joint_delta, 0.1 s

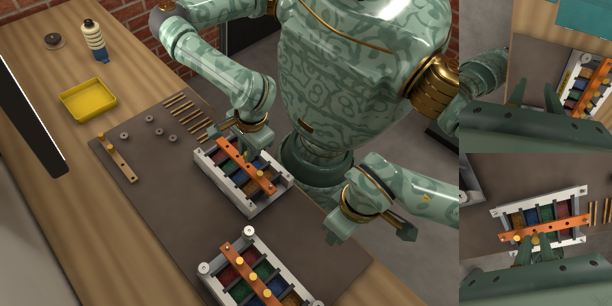R joints 104 12 -90 107 -123 110 60, 407 9 939, 0 -1 -100, -1 -100 1, 17. L joints 110 67 -93 128 133 -112 7, 404 283 955, 0 0 -100, 100 0 0, 36. Torso joints 252. Base. Camera 737 325 1597, -37 -43 -82, -76 65 1

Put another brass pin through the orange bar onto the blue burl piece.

R491493497503494494512495 B500500500
